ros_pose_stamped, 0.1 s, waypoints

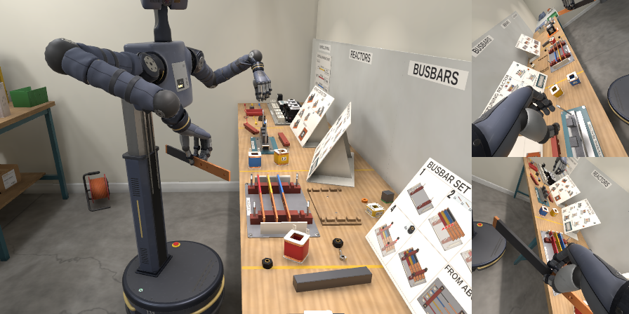R 353 -430 1081, 0 0 -100, 35 94 0, 1, tips 15 40 124, 21 56 126, 4 54 125, -13 51 122, -28 52 109. L 370 370 1122, 0 0 -100, -54 84 0, 24, tips 15 -27 124, 21 -66 125, 4 -66 125, -12 -67 121, -28 -69 109. Base. Camera 766 -1332 1464, -27 89 -36, 96 29 -1
right_pose: {position: {x: 0.3528, y: -0.4302, z: 1.0813}, orientation: {x: 0.177, y: 0.984, z: 0.000, w: 0.002}}
right_gripper: {position: 0.0006}
right_thumb: {thumb_x: 0.0154, thumb_y: 0.0397, thumb_z: 0.1243}
right_index: {index_x: 0.0208, index_y: 0.0564, index_z: 0.1260}
right_middle: {middle_x: 0.0038, middle_y: 0.0541, middle_z: 0.1250}
right_ring: {ring_x: -0.0126, ring_y: 0.0506, ring_z: 0.1217}
right_little: {little_x: -0.0279, little_y: 0.0518, little_z: 0.1088}
left_pose: {position: {x: 0.3702, y: 0.3696, z: 1.1224}, orientation: {x: 0.284, y: -0.959, z: 0.000, w: 0.001}}
left_gripper: {position: 0.0240}
left_thumb: {thumb_x: 0.0153, thumb_y: -0.0274, thumb_z: 0.1241}
left_index: {index_x: 0.0206, index_y: -0.0662, index_z: 0.1253}
left_middle: {middle_x: 0.0040, middle_y: -0.0665, middle_z: 0.1255}
left_ring: {ring_x: -0.0124, ring_y: -0.0670, ring_z: 0.1215}
left_little: {little_x: -0.0278, little_y: -0.0692, little_z: 0.1094}
base: {forward: 0.0000, left: 0.0000, turn_left: 0.000}

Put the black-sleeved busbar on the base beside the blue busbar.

right_pose: {position: {x: 0.3575, y: -0.4265, z: 1.0818}, orientation: {x: 0.175, y: 0.985, z: -0.001, w: 0.007}}
right_gripper: {position: 0.0000}
right_thumb: {thumb_x: 0.0151, thumb_y: 0.0606, thumb_z: 0.1154}
right_index: {index_x: 0.0201, index_y: 0.0427, index_z: 0.1208}
right_middle: {middle_x: 0.0047, middle_y: 0.0497, middle_z: 0.1226}
right_ring: {ring_x: -0.0120, ring_y: 0.0469, ring_z: 0.1206}
right_little: {little_x: -0.0279, little_y: 0.0517, little_z: 0.1088}
left_pose: {position: {x: 0.3706, y: 0.3689, z: 1.1225}, orientation: {x: 0.284, y: -0.959, z: 0.002, w: 0.000}}
left_gripper: {position: 0.0233}
left_thumb: {thumb_x: 0.0154, thumb_y: -0.0275, thumb_z: 0.1242}
left_index: {index_x: 0.0206, index_y: -0.0660, index_z: 0.1253}
left_ring: {ring_x: -0.0121, ring_y: -0.0678, ring_z: 0.1221}
left_little: {little_x: -0.0278, little_y: -0.0694, little_z: 0.1094}
